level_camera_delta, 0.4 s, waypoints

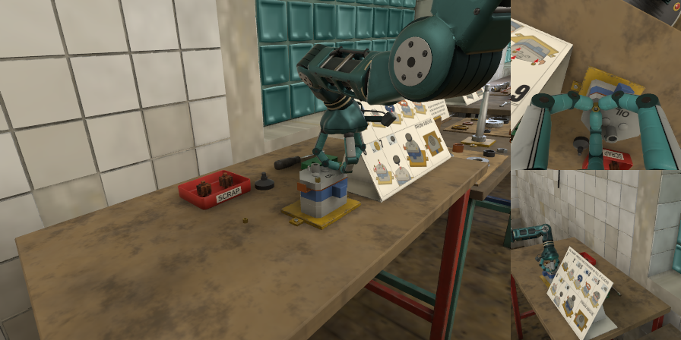R 179 256 665, 0 100 0, -85 0 -53, 11, tips 0 -14 136, 12 7 137, -13 7 136. Base. Camera 346, -3 34 94, 100 8 0

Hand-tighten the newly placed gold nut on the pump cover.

R499501501500565501489t500507496i492495494m508495494 B500500500
